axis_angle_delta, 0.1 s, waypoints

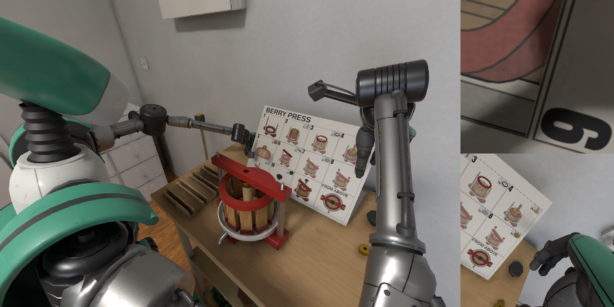R 558 -351 292, 0 0 -100, 100 9 0, 44, tips 15 17 125, 24 76 126, 6 77 126, -10 40 66, -21 39 60. L 740 176 7, 17 47 -87, -95 30 -2, 16, tips 17 -25 106, 17 -69 107, 6 -43 75, -10 -40 66, -21 -39 60. Base. Camera 128 -460 580, 50 68 -54, 76 -64 -10

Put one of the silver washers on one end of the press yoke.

right position: 0.0 0.0 0.1; rotation: -0.74 -0.20 -0.65 0.1; gripper: 4.5; thumb: 0.0 0.0 0.0; index: 0.0 0.0 0.0; middle: 0.0 0.0 0.0; little: 0.0 0.0 0.0
left position: 0.0 0.0 -0.1; rotation: 0.34 -0.71 -0.61 0.1; gripper: 1.5; thumb: 0.0 0.0 0.0; index: 0.0 0.0 0.1; middle: 0.0 0.0 0.0; ring: 0.0 0.0 -0.1; little: 0.0 0.0 0.0
base: 0.0 0.0 0.0
